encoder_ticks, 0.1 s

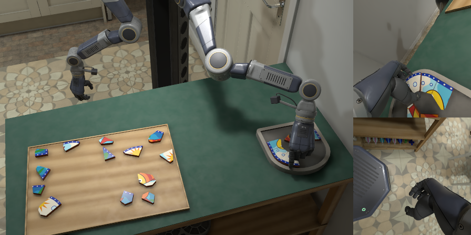R joints 87 -23 -23 79 -7 -57 -62, 171 -294 545, -56 0 -83, 83 0 -56, 32, tips 15 23 124, 21 70 125, 4 70 125, -12 70 122, -28 73 109. L joints 53 67 68 43 -22 -80 -81, 349 734 857, 0 0 -100, -96 -27 0, 32, tips 15 -15 125, 15 -81 125, 6 -45 62, -10 -43 56, -22 -42 51. Torso joints 571. Base. Camera 1272 820 1984, -59 -33 -74, -48 88 -2
3034,1789,1792,2945,1966,1405,1345,32,15,23,124,21,70,125,4,70,125,-12,70,122,-28,73,109,2648,2815,2820,2534,1794,1142,1131,32,15,-15,125,15,-81,125,6,-45,62,-10,-43,56,-22,-42,51,571,0,0,2048

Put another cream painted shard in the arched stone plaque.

3034,1789,1792,2945,1966,1405,1345,31,15,23,124,21,70,125,4,70,125,-12,70,122,-28,72,109,2648,2815,2820,2534,1794,1142,1131,34,15,-14,125,15,-82,125,6,-45,62,-10,-43,56,-22,-42,51,571,0,0,2048
